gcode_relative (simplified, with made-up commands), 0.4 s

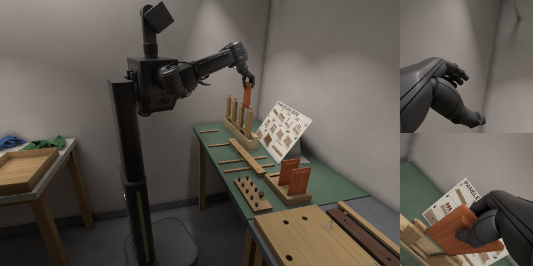R 651 0 383, -1 0 -100, 99 -14 -1, 8, tips 13 28 104, 17 49 105, 3 49 105, -11 47 102, -23 44 91. L 500 221 415, 95 -29 -12, -29 -66 -69, 62, tips 13 -2 104, 18 -77 105, 3 -77 106, -11 -78 102, -23 -78 91. Base. Camera -250 -1015 640, 44 80 -39, 87 -48 0

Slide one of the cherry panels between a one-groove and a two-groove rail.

T1 G91 G1 X-0.7 Y-0.3 Z-7.3 A0.0 B0.0 C0.0 S0.0
